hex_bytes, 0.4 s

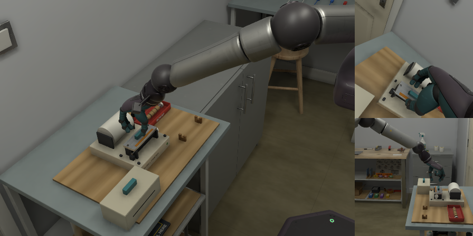R -162 744 891, 0 100 0, -87 0 50, 35, tips 15 22 124, 24 71 125, 6 72 126, -10 40 62, -22 40 56. Camera 1732, -3 62 78, 100 5 0

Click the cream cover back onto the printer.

BF260B7DB803804833A378008008008008008008008008007FE80481C8087EC80E
